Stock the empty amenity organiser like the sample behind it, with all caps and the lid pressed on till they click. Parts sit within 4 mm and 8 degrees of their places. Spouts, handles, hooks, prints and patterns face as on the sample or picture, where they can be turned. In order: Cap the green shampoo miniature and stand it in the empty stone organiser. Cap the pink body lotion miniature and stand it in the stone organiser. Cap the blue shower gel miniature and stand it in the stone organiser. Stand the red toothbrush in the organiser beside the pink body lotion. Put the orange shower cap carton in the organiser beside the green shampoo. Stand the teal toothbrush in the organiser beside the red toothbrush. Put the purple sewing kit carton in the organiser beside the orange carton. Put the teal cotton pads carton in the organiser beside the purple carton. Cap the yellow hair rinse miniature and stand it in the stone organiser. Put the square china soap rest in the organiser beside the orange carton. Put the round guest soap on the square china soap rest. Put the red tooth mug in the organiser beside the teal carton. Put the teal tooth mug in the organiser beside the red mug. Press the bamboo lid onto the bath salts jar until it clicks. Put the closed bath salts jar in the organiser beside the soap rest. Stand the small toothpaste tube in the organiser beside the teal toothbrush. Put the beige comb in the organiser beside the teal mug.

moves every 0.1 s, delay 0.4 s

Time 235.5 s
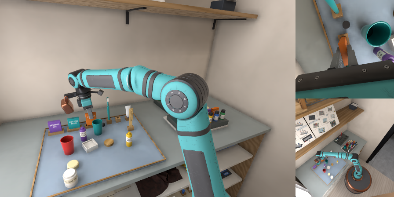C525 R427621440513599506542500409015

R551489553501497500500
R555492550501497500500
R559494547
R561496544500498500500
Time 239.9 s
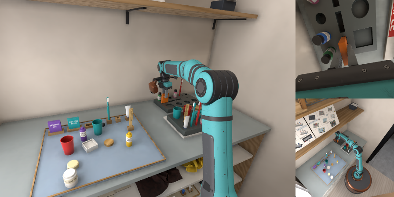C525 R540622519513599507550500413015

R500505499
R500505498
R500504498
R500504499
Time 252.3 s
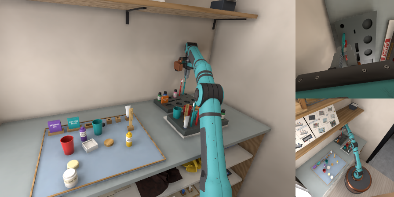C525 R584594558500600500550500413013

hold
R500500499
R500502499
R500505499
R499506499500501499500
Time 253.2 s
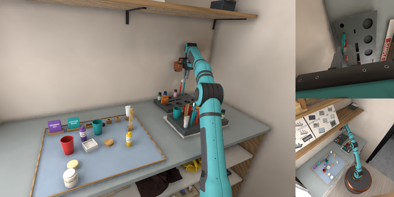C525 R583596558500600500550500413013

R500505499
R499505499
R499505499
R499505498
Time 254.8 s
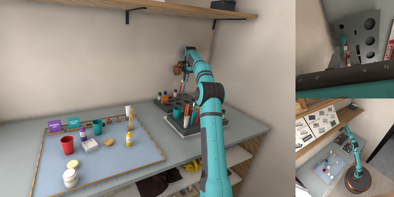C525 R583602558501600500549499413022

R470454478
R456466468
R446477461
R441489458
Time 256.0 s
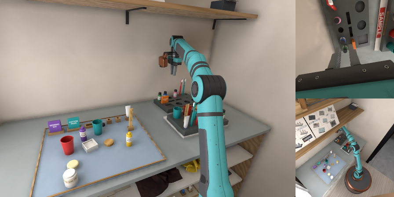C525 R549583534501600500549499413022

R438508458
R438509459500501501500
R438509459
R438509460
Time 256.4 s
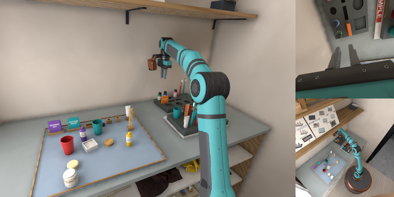C525 R530586520501600500549499413022

R438509459500501500500
R438509460500502500500
R439509459
R439509459
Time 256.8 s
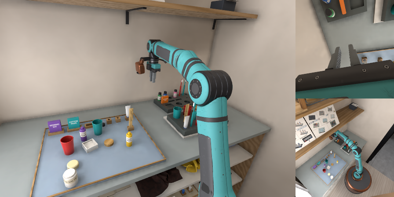C525 R508590505500600500548500412022

R439510460500501501506
R439511460
R440510460500501501500
R440510459500501501500
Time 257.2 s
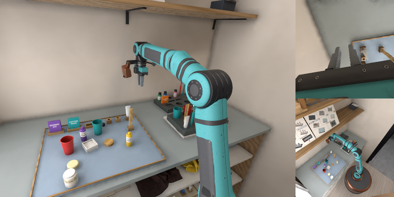C525 R490593494501600500546500411022

R440510459
R440511459500501501500
R440511459
R440511460
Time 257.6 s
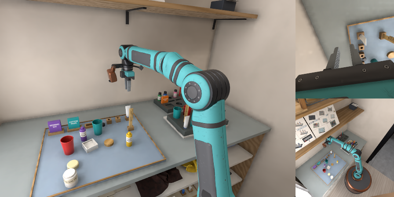C525 R468597479501600500545500411028

R440510460500501501500
R440510459
R440510459
R441509458499501500500
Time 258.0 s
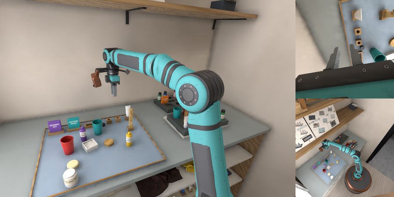C525 R449601465500600501544500410028

R441509459
R441508459
R441508458
R441507458500500501500
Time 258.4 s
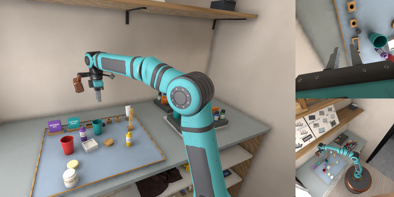C525 R429605452500600501544500410028

R441508458
R442508459500501501500
R445509461
R453510466
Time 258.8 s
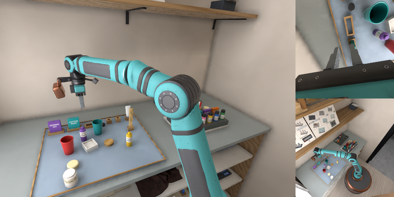C525 R412608440501600500543500410028

R462511472
R474511481
R485511489
R494507495
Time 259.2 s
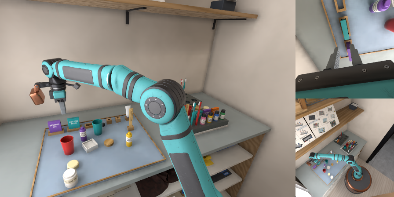C525 R392611425501600500542500409028

hold
R501500499
hold
hold
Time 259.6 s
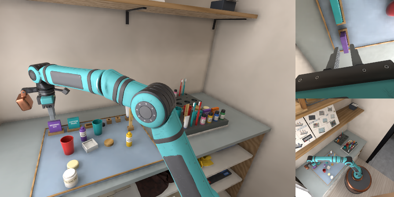C525 R385615420500600500542500409028

hold
hold
hold
R503498500
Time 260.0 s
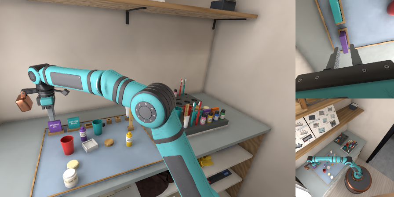C525 R385616420500600500542500409028

R503498501
hold
hold
hold
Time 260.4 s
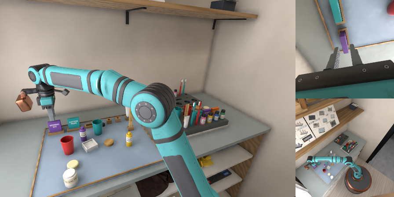C525 R385616420500600500542500409028

hold
hold
hold
hold
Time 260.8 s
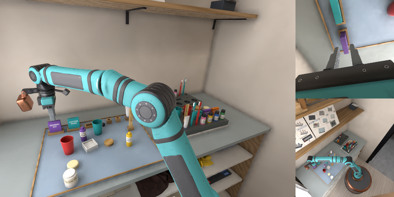C525 R385616420500600500542500409028

hold
R501503499
R501508499500501500500
R501516499
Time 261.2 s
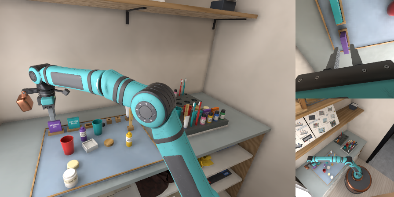C525 R385616420500600500542500409028

R501521500
R501522500
R501520500
R501514500
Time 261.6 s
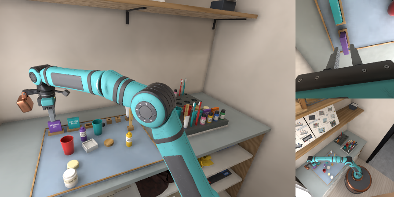C525 R385618420500600500542500409028

R502509499
R502505499
hold
hold
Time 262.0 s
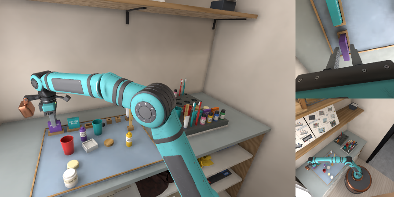C525 R385625420500600500541500409028

R501498500500500501485
hold
R501498500
R501498500500500500500
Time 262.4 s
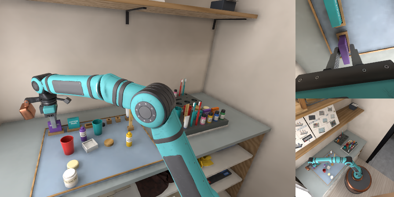C525 R385627420500600500541500409028

R501497499
R501491499
R501483499
R502470500
R503459501
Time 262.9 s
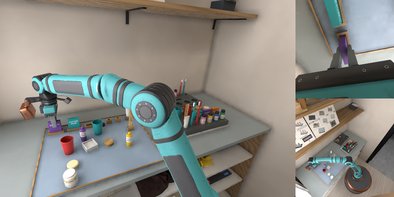C525 R385627420500600500541500409015

R508446504
R513438507
R523436514
R533441520
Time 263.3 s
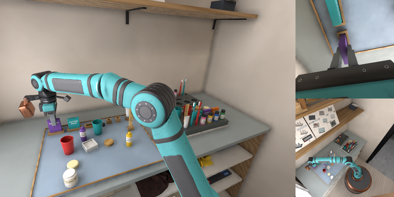C525 R385622420500600500541500409015

R544452528
R552464533500499500500
R558477537
R561486538
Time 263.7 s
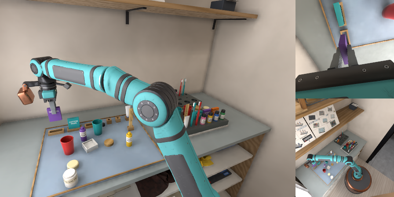C525 R388605423500600500541500409015

R562493539
R563496539
R563497539
R563496539501499500500
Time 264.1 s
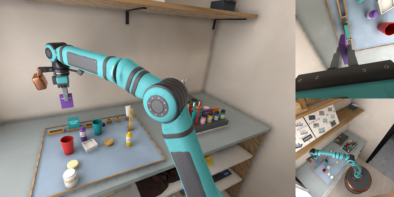C525 R405592434499600500542500409015

R563496538
R564495538
R564495538
R564495538
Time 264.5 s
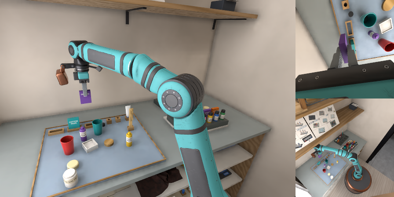C525 R425591448499600500542500409014

R564495538
R564494538
R564493537500499499500
R564493537
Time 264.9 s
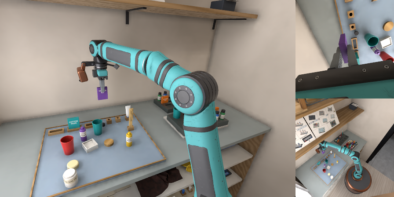C525 R445590461499600500543500410014

R564492537
R564492537
R563490537
R563490537
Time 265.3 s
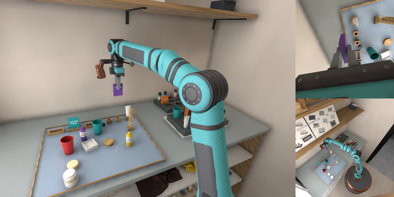C525 R465588473499600500543500410014

R563489538501499500500
R563488537
R563487537
R562485536500499499500
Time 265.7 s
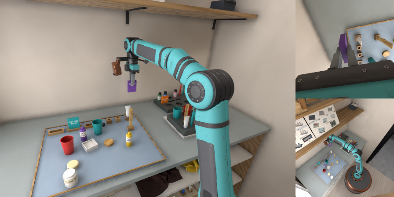C525 R485586486500600500544500410014

R562484536500498499500
R562483535
R563481534
R563480533500498500500
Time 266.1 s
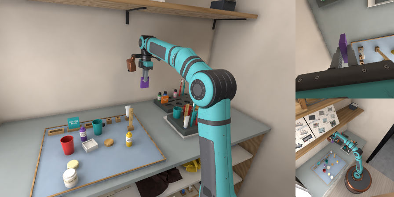C525 R505582499499600500545501411014

R561481532
R559485530500498499500
R554499526501498499500
R548516522
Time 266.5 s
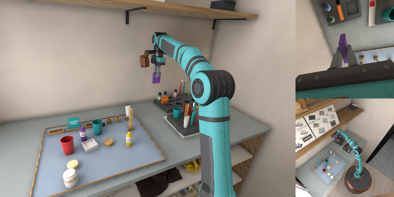C525 R525577511499600500546500411014

R538538518
R529554514
R520564509500499499500
R513568505
